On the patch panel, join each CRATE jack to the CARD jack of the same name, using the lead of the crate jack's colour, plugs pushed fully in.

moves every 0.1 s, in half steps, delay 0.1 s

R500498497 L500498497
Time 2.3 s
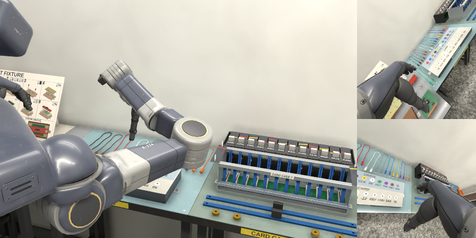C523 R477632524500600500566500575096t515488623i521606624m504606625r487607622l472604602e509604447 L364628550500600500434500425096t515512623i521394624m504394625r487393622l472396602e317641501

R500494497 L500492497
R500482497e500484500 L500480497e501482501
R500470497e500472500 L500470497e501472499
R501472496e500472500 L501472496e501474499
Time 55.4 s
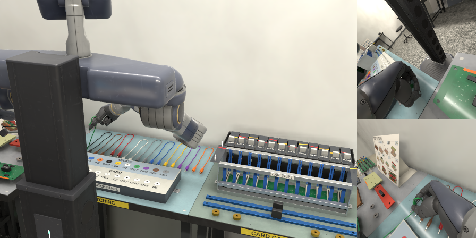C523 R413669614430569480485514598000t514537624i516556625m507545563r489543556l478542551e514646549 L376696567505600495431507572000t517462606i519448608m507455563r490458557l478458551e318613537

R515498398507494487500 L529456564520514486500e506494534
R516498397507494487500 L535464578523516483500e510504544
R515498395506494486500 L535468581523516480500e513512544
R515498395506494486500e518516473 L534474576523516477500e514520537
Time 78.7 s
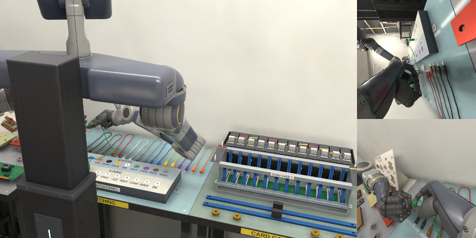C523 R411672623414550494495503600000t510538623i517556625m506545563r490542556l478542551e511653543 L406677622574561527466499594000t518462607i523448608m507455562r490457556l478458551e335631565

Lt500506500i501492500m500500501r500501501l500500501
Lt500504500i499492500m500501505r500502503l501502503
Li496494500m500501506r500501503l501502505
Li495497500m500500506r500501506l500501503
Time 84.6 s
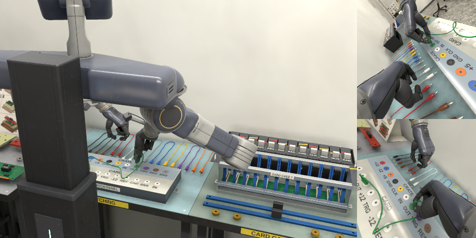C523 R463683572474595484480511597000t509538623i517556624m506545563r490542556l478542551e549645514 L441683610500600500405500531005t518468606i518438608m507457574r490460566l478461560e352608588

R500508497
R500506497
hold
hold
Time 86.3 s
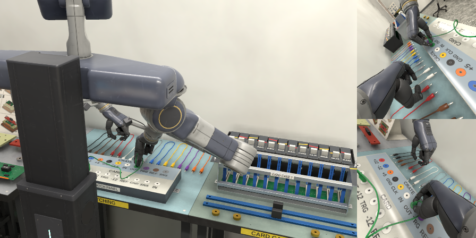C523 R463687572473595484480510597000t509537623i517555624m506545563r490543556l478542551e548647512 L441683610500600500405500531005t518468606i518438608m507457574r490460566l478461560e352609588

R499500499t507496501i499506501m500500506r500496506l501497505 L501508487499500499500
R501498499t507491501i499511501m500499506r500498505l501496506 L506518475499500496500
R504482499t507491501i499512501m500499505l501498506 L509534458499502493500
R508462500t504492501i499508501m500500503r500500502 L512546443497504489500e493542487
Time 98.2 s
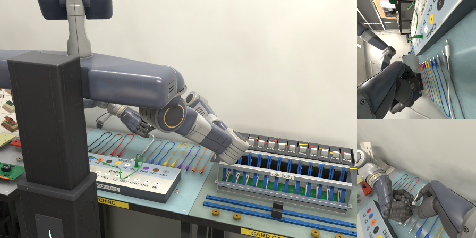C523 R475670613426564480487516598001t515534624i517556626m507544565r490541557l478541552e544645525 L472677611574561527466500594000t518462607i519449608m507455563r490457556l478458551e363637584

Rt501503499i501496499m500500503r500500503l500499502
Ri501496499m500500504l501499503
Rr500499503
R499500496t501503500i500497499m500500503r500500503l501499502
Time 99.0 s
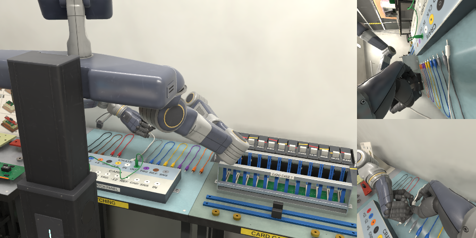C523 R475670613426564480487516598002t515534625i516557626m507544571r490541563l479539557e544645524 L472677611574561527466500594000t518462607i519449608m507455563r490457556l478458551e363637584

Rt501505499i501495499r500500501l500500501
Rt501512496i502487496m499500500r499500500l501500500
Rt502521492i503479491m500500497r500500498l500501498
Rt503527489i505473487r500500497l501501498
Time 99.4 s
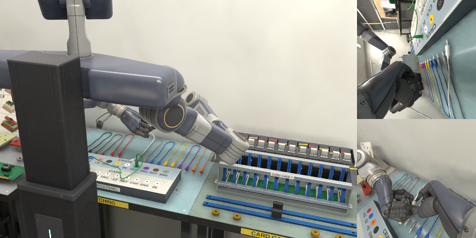C523 R475670613426564480487516598000t515535625i517556626m506544572r490541564l479539558e544645524 L472677611574561527466500594000t518462607i519449608m507455563r490457556l478458551e363637584

Ri503473487m500500497l501500498
Rm500500497r500500497l501501498
Rm500500497l500500498
Rm500500497r500501497l500500498
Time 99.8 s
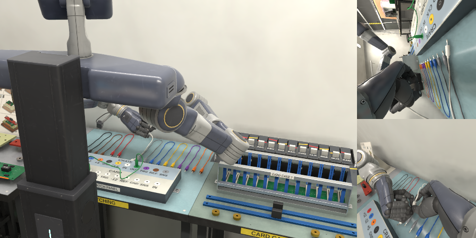C523 R474670613426564480487516598000t511536624i516555626m506544568r490541560l479540555e544645524 L472677611574561527466500594000t518462607i519449608m507455563r490457556l478458551e363637584

Ri505473487m500500497r500501497l500500498
hold
Rm500501498l500501498
Rm500501498r499501499
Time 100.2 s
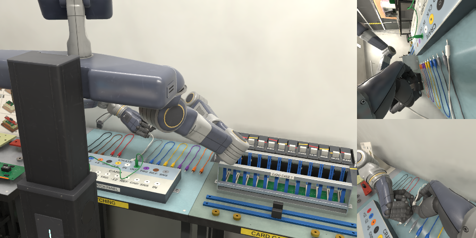C523 R474670613426564480487516598000t511536624i517555626m507544564r490542557l479541552e544645524 L472677611574561527466500594000t518462607i519449609m507455563r490457556l478458551e363637584

Rt507527488i505471485l500501499 Lt500494497i502506495
Rt507529487i505470484 Lt500498499i500502499
Rr500501499 Lt500501500i500499500
Lt500502500i498498501
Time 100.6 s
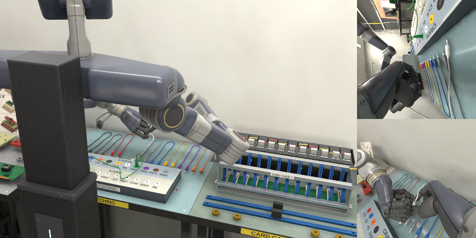C523 R475670613426564480487516598000t510537624i517555626m507545563r490542556l478542551e544645524 L472677611574561527466500594000t518462607i520448609m507455563r490457556l478458551e363637584

Lt500504500i499496500
Lt500507500i498491500m500501502r500501502l500501501
Lt500505500i499491499m500502506l500502504
Lt500502500i499494499m500502507r500502506l501503504
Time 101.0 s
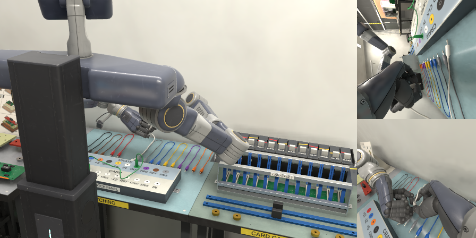C523 R475670613426564480487516598000t509537623i517555626m507545563r490543556l478542551e544645524 L472677611574561527466500594003t518467607i518442609m507455564r490458557l478459551e363637584

Lm499501507r500501504l501501505
Lm499500506
Lr500500502l500500503
Lr500500502
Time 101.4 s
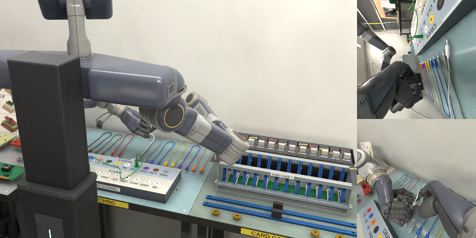C523 R475670613426564480487516598000t509537623i517555626m507545563r490543556l478542551e544645524 L472677611574561527466500594005t518468607i518438608m506457572r490459562l478460557e363637584

L497496497
L486488494r500500502l501500502
L475476489r500500502
L465462484
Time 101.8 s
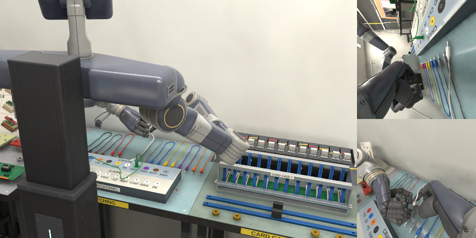C523 R475670613426564480487516598000t509537623i517555626m507545563r490543556l478542551e544645524 L470675611574561527466500594005t518468607i518438608m506457573r490459564l478461559e361636584

L460454483r500500502e462478490
L466458486
L476470490
L489484494
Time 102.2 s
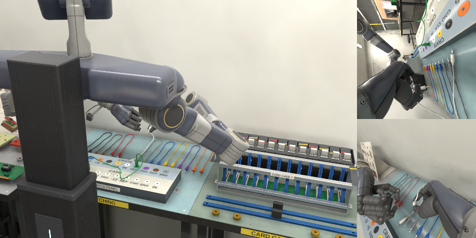C523 R474670613426564480487516598000t509537623i517555626m507545563r490543556l478542551e544645524 L463667608574561527465500594005t518468607i518438608m506457573r490460566l479461560e353633581

hold
L501498499
hold
hold
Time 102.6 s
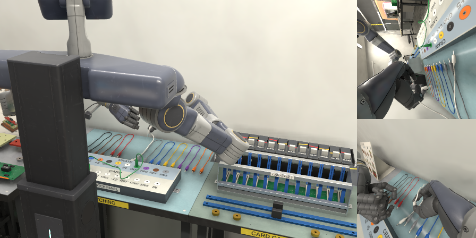C523 R475670613426564480487516598000t509537623i517555626m507545563r490543556l478542551e544645524 L462665608574561527466500594005t518468607i518438608m506457573r490460566l479461560e352632581

L500500497
L499502496499496504500
L497506494494490511500
L497508494490484518500
L496512493489480523500
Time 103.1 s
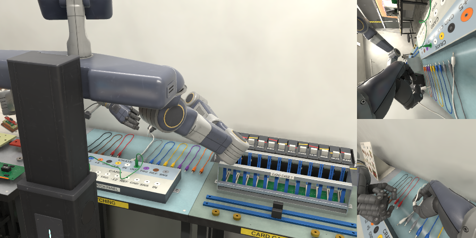C523 R474670613426564480487516598000t509537623i517555626m507545563r490543556l478542551e544645524 L462666607571565528462500593005t518468607i518438608m506457573r490460566l479461560e352631581

L494514491486478525500e501458518
L494514491486476525500e507454521
L496516493484476524500e508458520
L496518493483476523500
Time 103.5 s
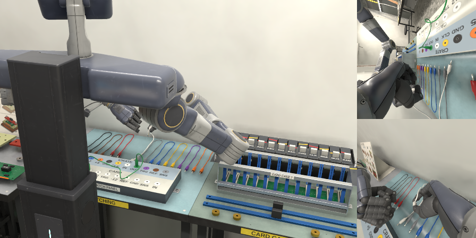C523 R474670613426564480487516598000t509537623i517555626m507545563r490543556l478542551e543645524 L460670606552579531447501585005t518468607i518438608m506457573r490460566l479461560e352622585

L494520491482474524500
L494520491482474524500
L494522491482474521500
L493524493482474518500
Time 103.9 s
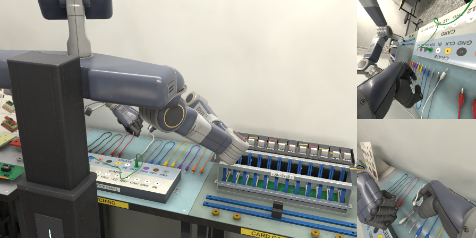C523 R474670613426564480487516598000t509537623i517555626m507545563r490543556l478542551e543645524 L458675605531591528432501573005t518468607i518438608m506457573r490460566l479461560e355615589

L493526493480474517500e517486511
L493526493479472515500e516488510
L494530491480470514500e514492509
L492532491480470514500e513494507
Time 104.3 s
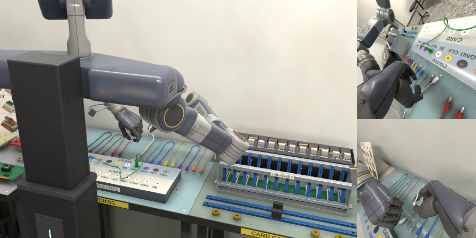C523 R474670613426564480487516598000t509537623i517555626m507545563r490543556l478542551e544645524 L456681603514597518418501558005t518468607i518438608m506457573r490460566l479461560e358611591

L492532491480470511500e510502504
L492530491482472510500e508508503
L493526493486478506500e504506501
L496518496490486504500e504504501
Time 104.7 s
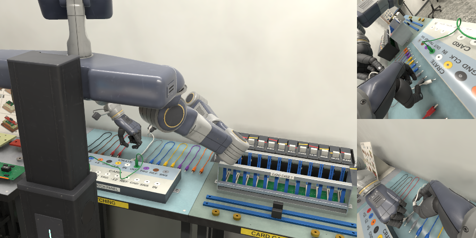C523 R475670613426564480487516598000t509537623i517555626m507545563r490543556l478542551e544645524 L454689601502600505407500538005t518468607i518438608m506457573r490460566l479461560e360611592

L499506496496492501500
hold
hold
hold
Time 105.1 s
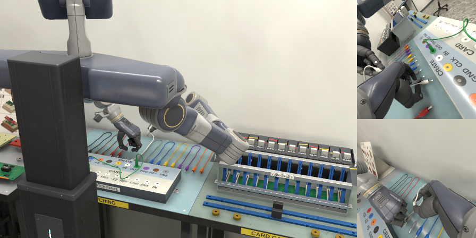C523 R475670613426564480487516598000t509537623i517555626m507545563r490543556l478542551e544645524 L453691601500600500405500531005t518468607i518438608m506457573r490460566l479461560e360611592

hold
hold
L497498492500506500500
L497496483500514500500
L494492472500520500500
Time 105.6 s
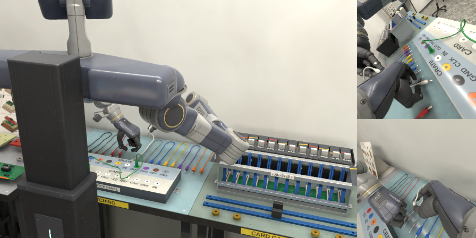C523 R475670613426564480487516598000t509537623i517555626m507545563r490543556l478542551e543645524 L453691600500600500406500534005t518468607i518438608m506457573r490460566l479461560e360612592

L492492466500526500500
L493506470500522500500
L496520479500516500500
L497530489e514518503
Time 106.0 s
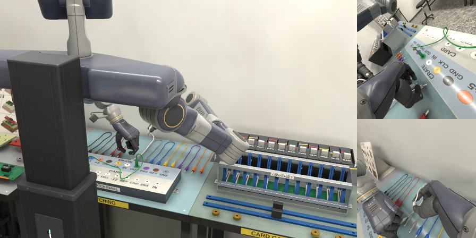C523 R474670613426564480487516598000t509537623i517555626m507545563r490543556l478542551e543645524 L452691594500600500413500549005t518468607i518438608m506457573r490460566l479461560e360613592

L499536496e513520501
L500538497501500501500e511522500
L500536497e511522500
L499526499500500500500
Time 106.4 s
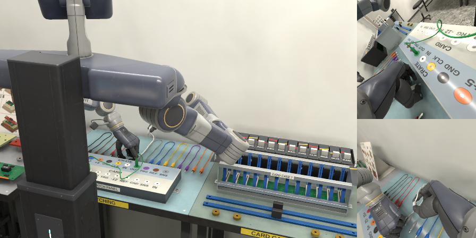C523 R475670613426564480487516598000t509537623i517555626m507545563r490543556l478542551e543645524 L452699593500600500414500551005t518468607i518438608m506457573r490460566l479461560e362618592

L500516497
L500508500
hold
L500498497
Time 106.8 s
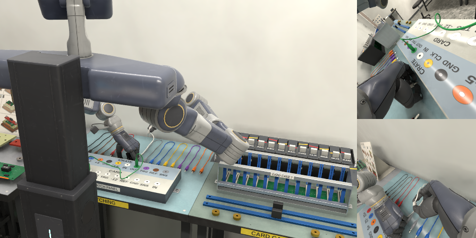C523 R475670613426564480487516598000t509537623i517555626m507545563r490543556l478542551e544645524 L452703593500600500414500551005t518468607i518438608m506457573r490460566l479461560e363620591

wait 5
L499498499
hold
L500498500
hold
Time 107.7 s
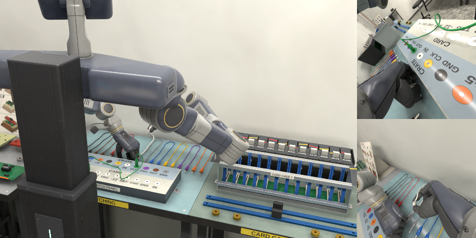C523 R475670613426564480487516598000t509537623i517555626m507545563r490543556l478542551e544645524 L452702593500600500414500551005t518468607i518438608m506457573r490460566l479461560e363620591

hold
R516496493 L500484497
R533492487 L501470501
R538492485 L515464521
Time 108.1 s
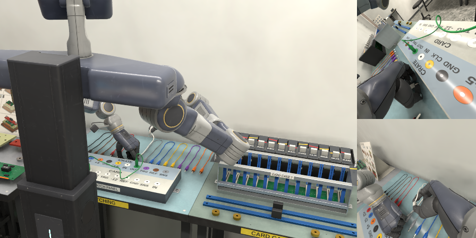C523 R476670612426564480487516598000t509537623i517555626m507545563r490543556l478542551e544645524 L452701593500600500414500551005t518468607i518438608m506457573r490460566l479461560e362620591

R534494486 L531464540e534486517
R523496492 L539468548e545488520
L539472551e548494517
L530480538e537498511
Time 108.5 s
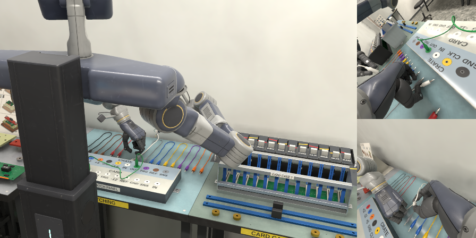C523 R483669610426564480487516598000t509537623i517555626m507545563r490543556l478542551e546646520 L459693602500600500414500551005t518468607i518438608m506457573r490460566l479461560e368616594

L518486524e528498509
L508492511
R497498497 L503496503
hold
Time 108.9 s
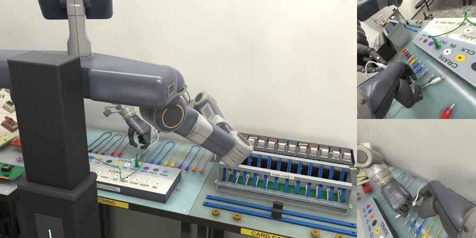C523 R483668610426564480487516598000t509537623i517555626m507545563r490543556l478542551e546646520 L462691607500600500414500551005t518468607i518438608m506457573r490460566l479461560e374616596

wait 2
L489498486
L477496469
L465492450
L455494438500498500500e443484483
